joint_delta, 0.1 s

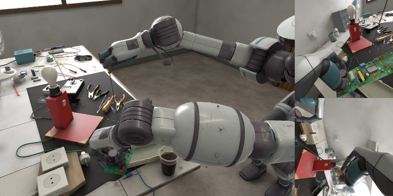R joints 152 48 -84 101 34 -91 19, 930 -336 304, 32 -74 -59, 95 22 24, 10, tips 21 40 153, 29 71 154, 6 69 154. L joints 140 10 -83 44 105 -65 -7, 1039 -82 95, -17 -17 -97, -73 68 1, 25, tips 20 -34 153, 31 -79 154, 5 -79 154. Torso joints 104. Camera 1165 380 603, -41 -74 -53, -86 50 -2

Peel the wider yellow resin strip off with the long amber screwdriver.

R504473504497496526425490t504532487i500482492m500491496 L501501501502501499501486t504468489i499520493m501511496 T499
